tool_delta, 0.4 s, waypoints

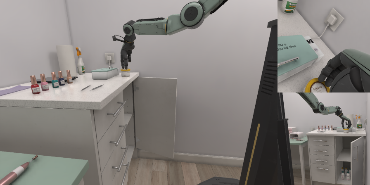R -99 69 980, -2 100 0, -26 -1 97, 36, tips 19 27 148, 30 82 149, 8 82 149, -14 48 78. Camera 527, -1 26 97, 100 3 0

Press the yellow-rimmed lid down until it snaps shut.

R500499485501500500524t501485501i501519501m500518501r500500500
